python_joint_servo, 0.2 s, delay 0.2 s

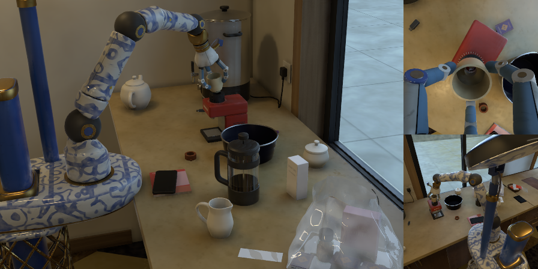R joints -16 29 25 80 -17 53 131, 566 319 234, 32 19 -93, 7 -98 -18, 53, tips 0 -34 146, 30 17 146, -30 17 146. Torso joints 580. Base. Camera 75 -1604 877, 20 89 -40, 97 -23 -4
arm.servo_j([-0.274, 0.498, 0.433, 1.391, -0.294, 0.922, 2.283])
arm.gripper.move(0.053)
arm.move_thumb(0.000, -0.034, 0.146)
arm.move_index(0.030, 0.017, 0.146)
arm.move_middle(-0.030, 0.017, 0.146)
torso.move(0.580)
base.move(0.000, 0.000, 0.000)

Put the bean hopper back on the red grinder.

arm.servo_j([-0.277, 0.506, 0.428, 1.401, -0.298, 0.901, 2.287])
arm.gripper.move(0.038)
arm.move_thumb(0.000, -0.026, 0.143)
arm.move_index(0.020, 0.010, 0.143)
arm.move_middle(-0.019, 0.010, 0.143)
